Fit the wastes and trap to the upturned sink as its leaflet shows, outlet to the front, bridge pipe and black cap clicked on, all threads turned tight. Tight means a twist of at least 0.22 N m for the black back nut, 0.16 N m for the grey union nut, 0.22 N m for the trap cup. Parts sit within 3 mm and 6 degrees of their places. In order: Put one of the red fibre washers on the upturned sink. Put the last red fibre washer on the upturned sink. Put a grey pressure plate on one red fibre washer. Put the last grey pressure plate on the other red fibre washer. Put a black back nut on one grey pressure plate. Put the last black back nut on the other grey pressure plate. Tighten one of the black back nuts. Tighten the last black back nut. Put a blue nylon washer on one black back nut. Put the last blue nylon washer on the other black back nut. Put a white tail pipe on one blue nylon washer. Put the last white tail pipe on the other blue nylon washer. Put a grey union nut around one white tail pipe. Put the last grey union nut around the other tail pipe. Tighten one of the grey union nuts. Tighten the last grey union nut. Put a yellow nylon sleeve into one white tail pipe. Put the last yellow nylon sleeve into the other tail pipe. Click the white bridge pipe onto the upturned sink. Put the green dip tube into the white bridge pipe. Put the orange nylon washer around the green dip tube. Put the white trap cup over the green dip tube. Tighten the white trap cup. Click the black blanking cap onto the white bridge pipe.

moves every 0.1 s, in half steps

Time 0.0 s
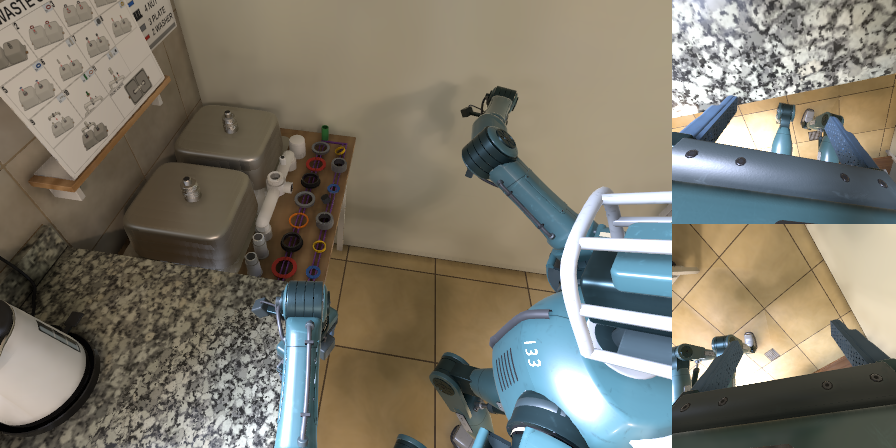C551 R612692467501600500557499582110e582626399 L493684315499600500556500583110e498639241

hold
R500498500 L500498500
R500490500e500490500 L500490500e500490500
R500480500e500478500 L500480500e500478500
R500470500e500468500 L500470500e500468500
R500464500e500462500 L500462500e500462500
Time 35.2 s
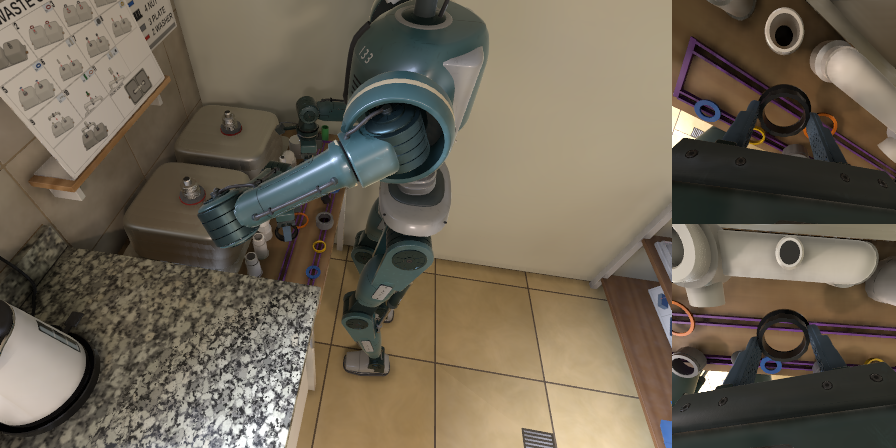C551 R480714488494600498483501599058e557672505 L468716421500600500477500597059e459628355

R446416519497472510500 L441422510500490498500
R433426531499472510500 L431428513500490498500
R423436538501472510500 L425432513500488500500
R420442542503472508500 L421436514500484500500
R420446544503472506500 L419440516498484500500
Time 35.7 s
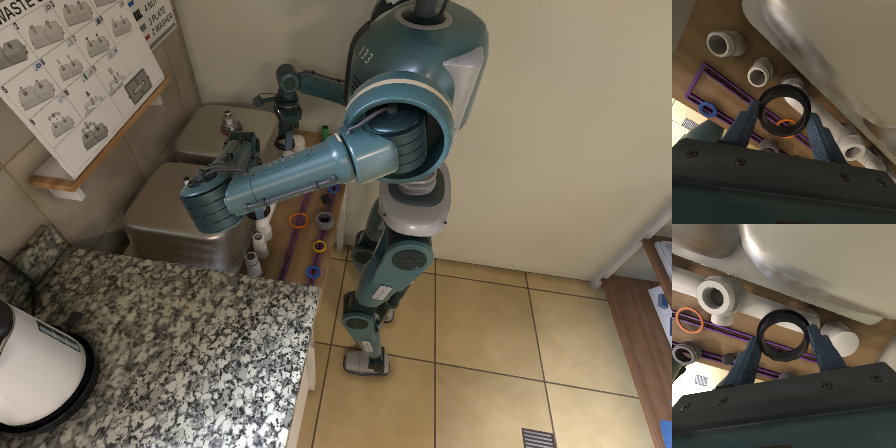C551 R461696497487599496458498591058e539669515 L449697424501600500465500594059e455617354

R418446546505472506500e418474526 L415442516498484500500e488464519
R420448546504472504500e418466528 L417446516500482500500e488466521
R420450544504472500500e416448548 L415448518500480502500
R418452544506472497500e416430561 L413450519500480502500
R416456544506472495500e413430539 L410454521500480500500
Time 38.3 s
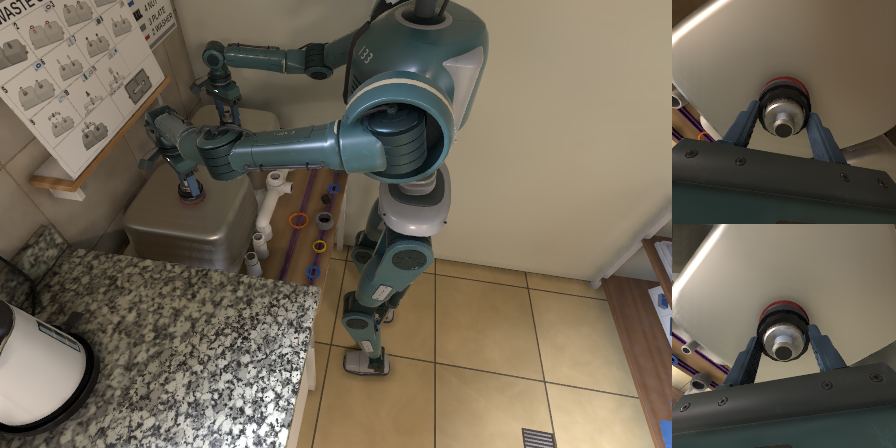C551 R416692516500600500418500558058e492642519 L403693436500600500433500574058e454618385

R502512502 L500510500
R504504502
hold
hold
R504504502500536498500 L500506500500542502500e498496500
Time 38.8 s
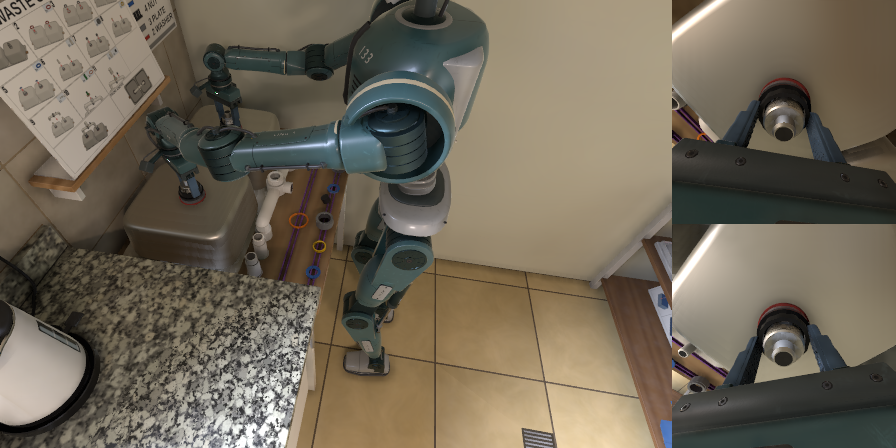C551 R416693516499600500420499560058e492642519 L403693436500600500435500576058e454618386

R504504502500572498500 L500506500500586502500
R504504502500586496500 L500506500500602502500
R504504502500588496500 L500506500502604502500
R504504502500588496500 L500506502502606502500e500498498
R504504502500588496500 L500504502502604502500
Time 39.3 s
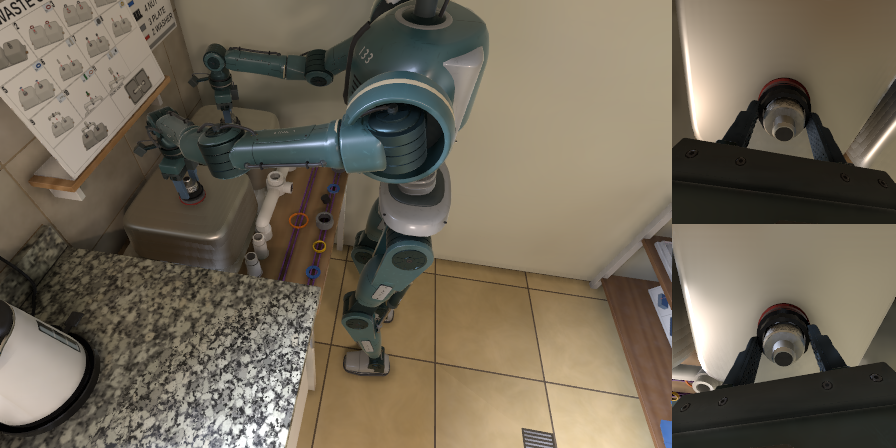C551 R416693516498600500478499598058e492645516 L403694436500600499514501599058e454617386

R504504502500588496500 L500504502504604502500
R504506502500586496500 L500504502504604500500
R506506501500588496500 L500504502504606500500
R506506499500588496500 L500504502504606500500e498500500
R506506499497586494500 L500504502504604500500
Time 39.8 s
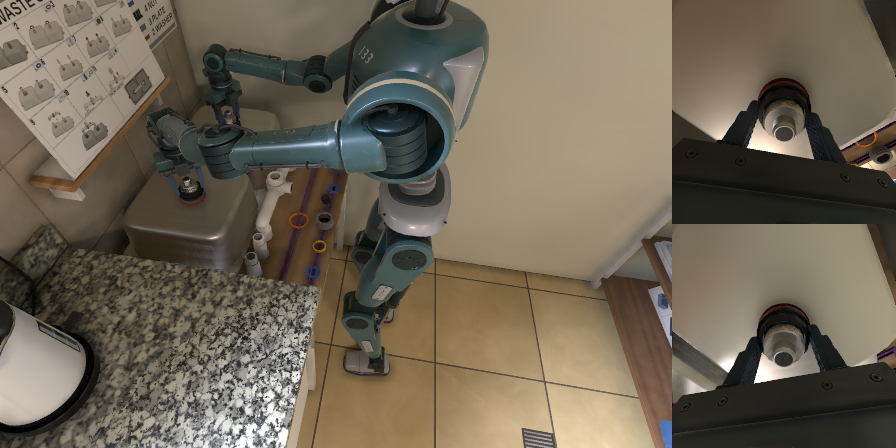C551 R416693516498600501562501579058e492647511 L403694436499600499593501536058e454617386

R506506499497588494500 L500504502502606500500
R506506499500588496500 L500504502502606500500
R506506499500588496500 L500504502502604500500e500498502
R506506499500588496500 L500504502502604500500
R506506499500588496500 L502504502502606500500
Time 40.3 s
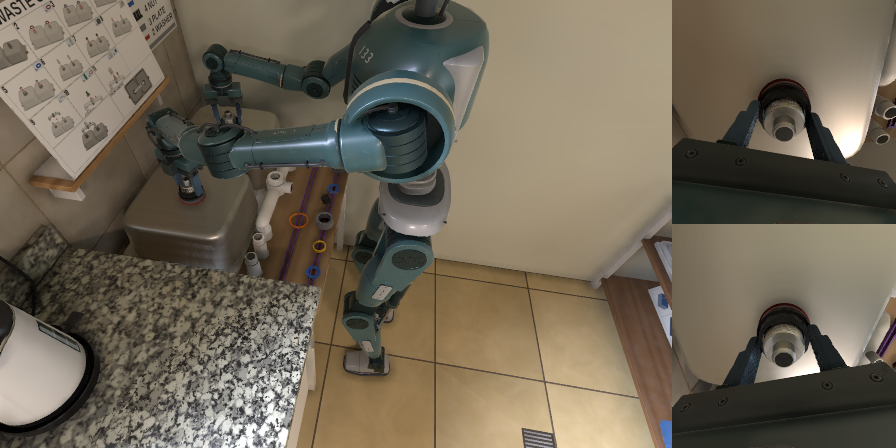C551 R416693516498600501600502510058e491649506 L403694436500600500582500443058e454617386

R506508499498588496500 L502504502502606500500
R506508499498588496500 L502504502502606502500
R506508499499586494500 L502504502502604502500e498496496
R506508499499588494500 L502504502502604502500
R506508499497588494500 L502502502502606502500
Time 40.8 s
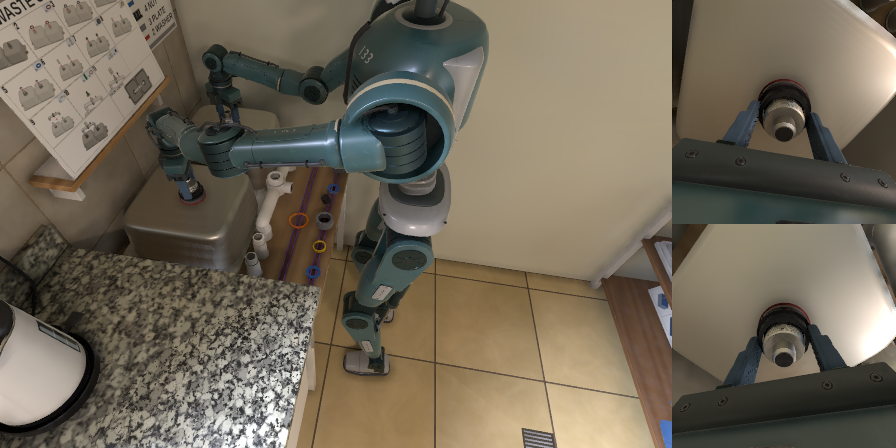C551 R416693516498600501576502435058e490650500 L403694436500600499500499400058e454617386

R506508497497574494514 L502502502504592500513
R506508497498506496500 L502502502504518500500
R504506500498432496500 L500502500502438500500
R500500502498396498500e503494534 L498500500500400498500e498496500
R498500502498388500500 L498500500500392498500
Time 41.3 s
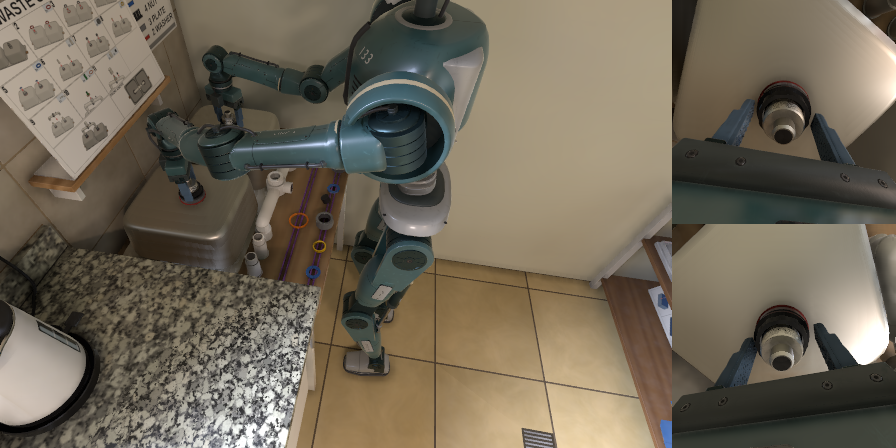C551 R417694516500600501593500464072e490649501 L403694436500600500525500403071e454618386

R500500500498388500500 L498498500498392498500
R500500500498390500500 L502502500498394498500
R500500500496390500500 L502502500500394498500e498494500
R500500500498388500500 L500500500500392500500
R500500500498388502500 L498498500498392500500
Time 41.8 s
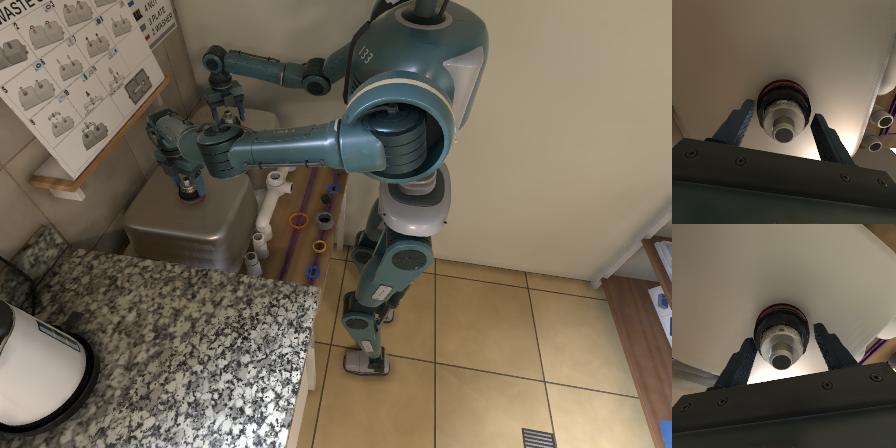C551 R417694516500600500578500563072e491648508 L403694436500600500595500469071e454617386

R500500500498390502500 L500500500498394498500
R498500502498390502500 L500500500500394498500
R498498500498388500500 L502502500500392498500
R500498500498388500500 L500502500500392498500e500498500
R500500500498388502500 L500500500498392498500
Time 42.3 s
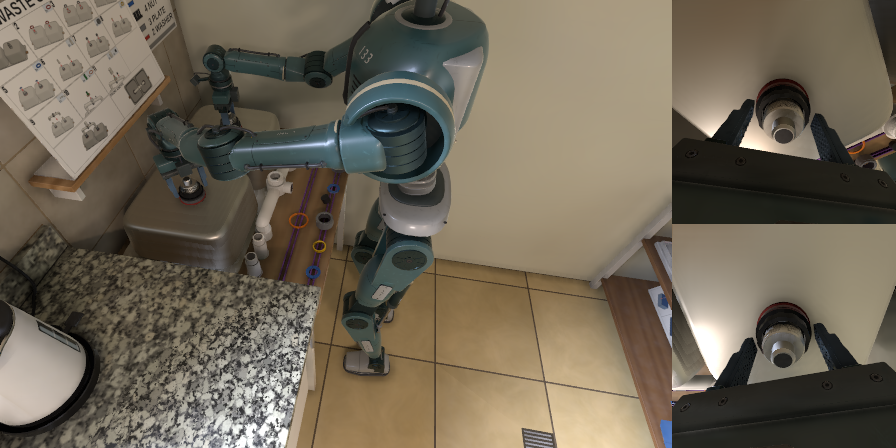C551 R417694516500600500485500599072e492645514 L403694436500600500577500564071e454618386

R500500502498390502500 L500498500498392498500
R500498502498390502500 L500500500500392498500
R500500500498390502500 L500500500500394500500e498498498
R500500500500388502460 L500500500498392498460
R500500500500388502460 L500500500498394498460
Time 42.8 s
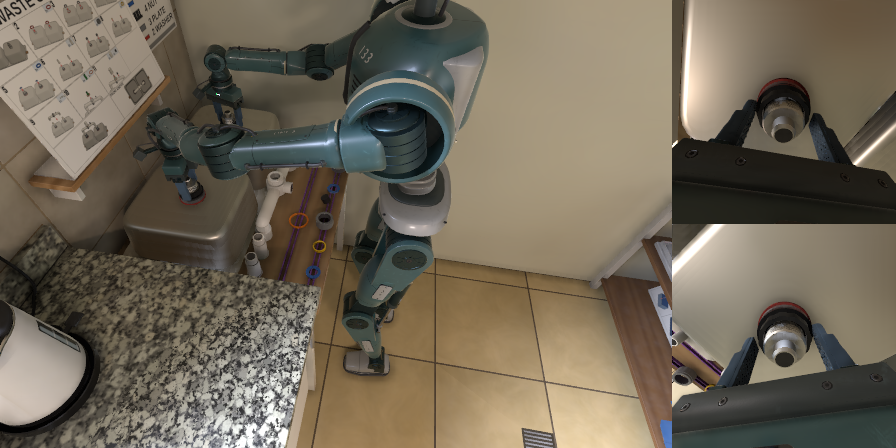C551 R417694516500600500407500537064e492642519 L403694436500600500488500599062e454618386

R500500500498396500460 L500502500500402498460
R500500498498434498460 L500500502500436500460
R504500496500476498490 L500500500500476500490
R504500498500496498490 L500500500500496500490
R504500498498500498490 L500500500500500500490
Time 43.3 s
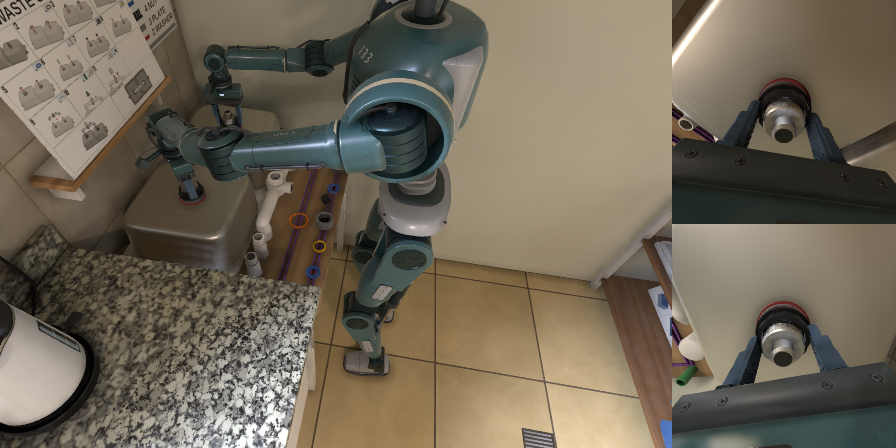C551 R416694517499600500400499497058e492640521 L403694436500600500451500587058e454618386

hold
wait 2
R504500496500548498500 L500500500500546502500e498494500
R504500496500594498500 L500500500502590502500
R504500496500612498500 L500500500502606502500
R502500496500614496500 L500500502502608502500
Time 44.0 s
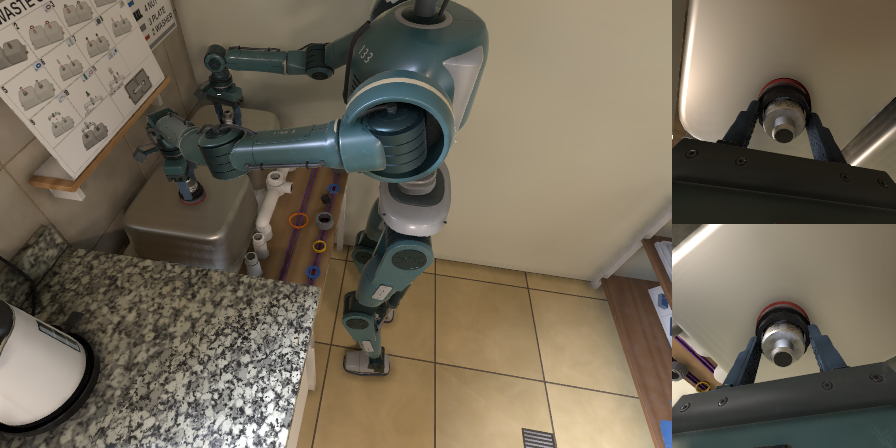C551 R416694516499600500413499550058e493643519 L403694436500600499502501600058e454618386

R502500498500614496500 L500500502502608502500e498496498
R502500498500614496500 L500500502504606502500
R500500498500614496500 L500500502504608500500
R500500498500612496500 L500500502504608500500
R500500500500614496500 L500500502504608500500e500496498
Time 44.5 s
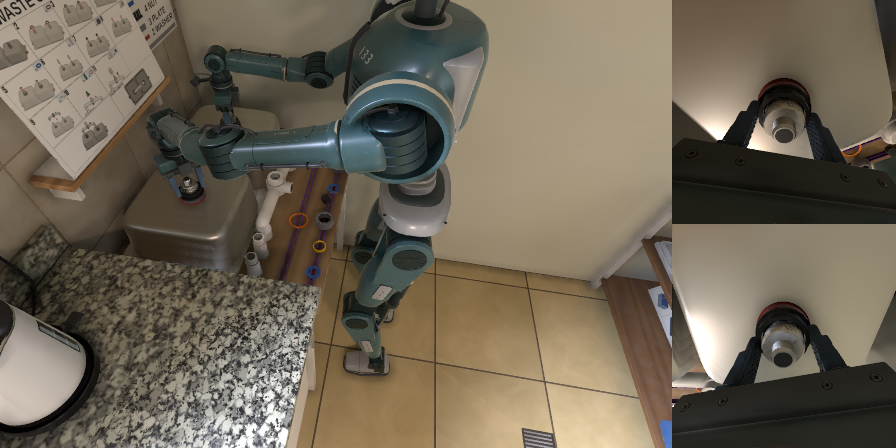C551 R417694516499600501499499600058e492646514 L403694436500600499585501552058e454618386

R500502500500614498500 L500500502504606500500
R500502502500614498500 L500500502504606500500
R500502502500614498500 L500500502504608500500
R500502502500612496500 L500500502502608500500
R500502504500612496500 L502500502502608500500e498496500
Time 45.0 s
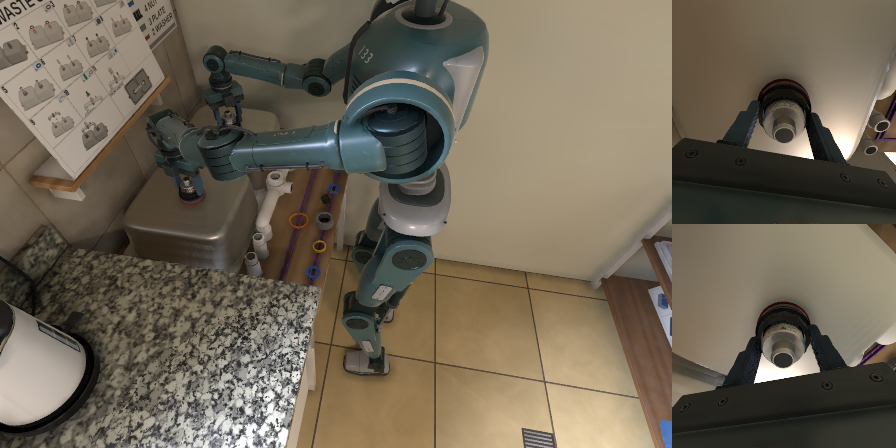C551 R416694516499600500586501550058e491648507 L403694436500600500590500456058e454618386

R502502504502612496500 L502500502502606500500
R502502504502614496500e496502482 L502500502502608500500
R504502504502614496500 L502500502502608502500
R506502503501612494500 L502500502502608502500
R506502503499612494500 L502500502502608502500
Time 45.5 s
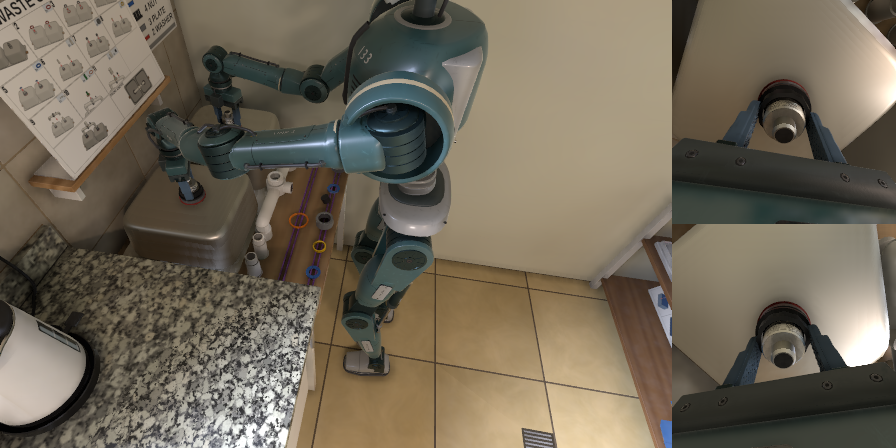C551 R416694516498600500587502451058e490650501 L403694436500600499511499401058e454618386

R508502503499598494514 L502500502504592502513e498496496
R508502503499522494500 L502500502504518500500
R504500500498436498500 L500500500502440500500
R500500502498396500500 L498502498500400500500
R500500500498388500500 L500500500500392500500
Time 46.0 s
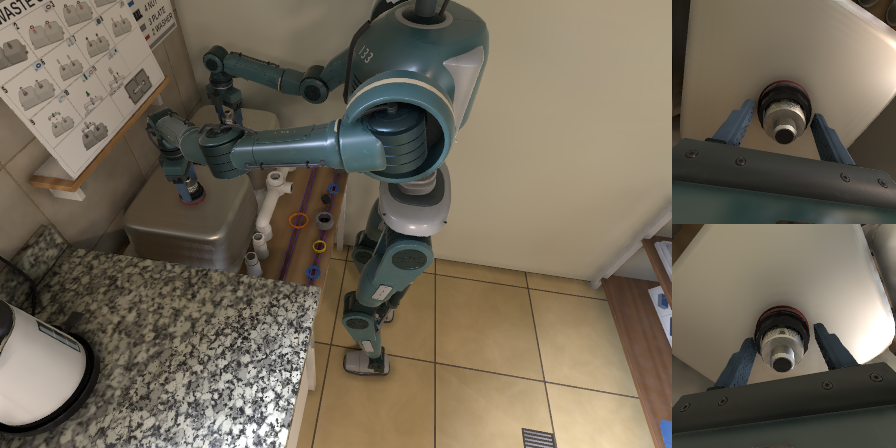C551 R417694516499600500589500454072e490649502 L403694436500600500514500401071e454618386

R500500500498388500500 L500500500500392498500e498496498
R500500500498388500500 L500500498500392498500
R500500500498388502500 L498500500498392498500
R500500500498388502500 L500500500498392498500
R500500500500390502500 L502500500498394498500
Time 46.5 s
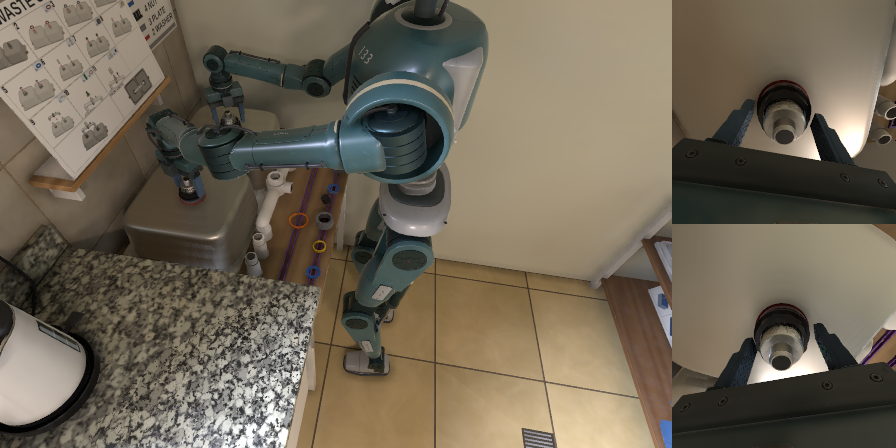C551 R417694516500600500584500554072e491648508 L403694436500600500592500460071e454618386

R498500500498390502500 L500500500498394498500e502496502
R500500500498388500500 L500500500500392500500
R500500502498388500500 L498498500500392500500
R500498502498390502500 L500500498500392498500
R500498500498388502500 L500500500498392498500e500496504
